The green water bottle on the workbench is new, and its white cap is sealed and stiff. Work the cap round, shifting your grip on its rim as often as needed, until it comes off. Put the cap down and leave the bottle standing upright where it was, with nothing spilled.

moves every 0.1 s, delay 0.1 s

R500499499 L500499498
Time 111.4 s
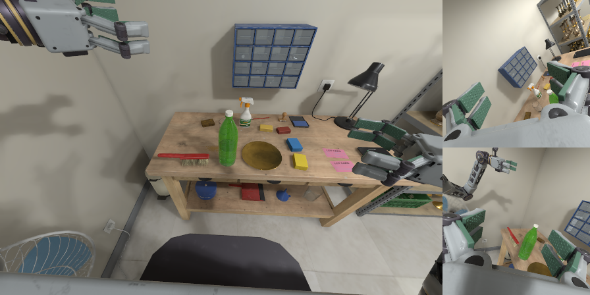C545 R571553309413507548549504587112e604632227 L454507350567507574567536435112e361581276

R500499504 L502501500501500503500
R500500513500501500500 L506504503501501507500
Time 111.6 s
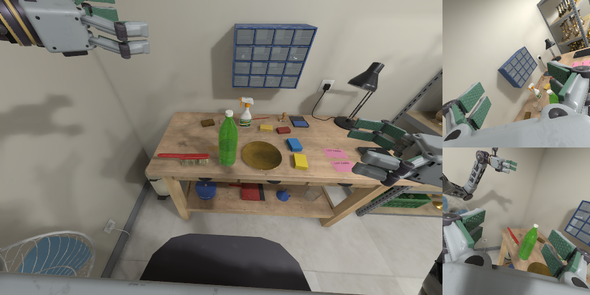C545 R571553310413507548549504587112e604632227 L454507350567507574567536435112e361581276

R500502524 L510507507502501511500
R499506532500502499500 L513510510503502515500
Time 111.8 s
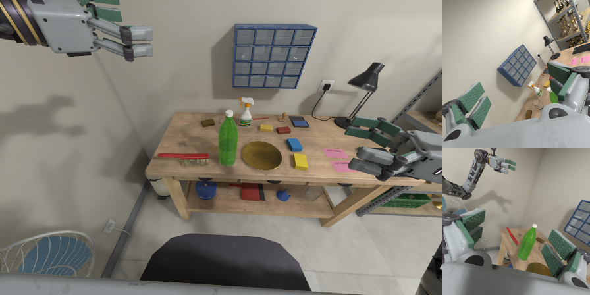C545 R571553313413507549549504587112e606631228 L455509352567511573564541435112e361579277

R496510536 L515512512503503518500
R494513536501502500500 L515512511503503519500
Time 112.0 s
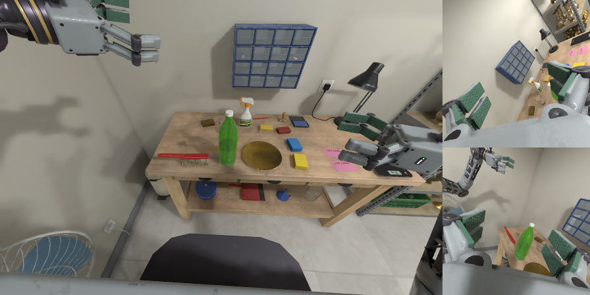C545 R570556323414508550550504587112e608630232 L459512355567519572556552435112e361574280

R491517534501502500500 L515512510503504519500
R489519531500503499500 L515512510503504518500
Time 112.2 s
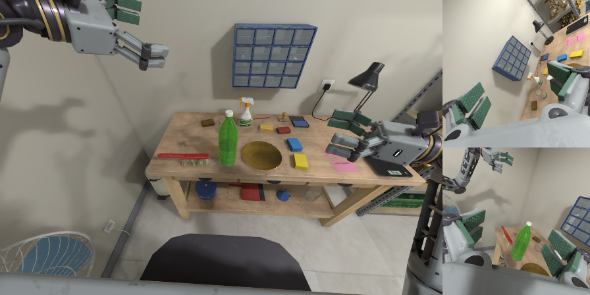C545 R569558329414507550551504586112e609629233 L461514357565525571549558435112e362573282

R488521529500503499500 L515512510503505518500
R487523528 L515512511503505518500
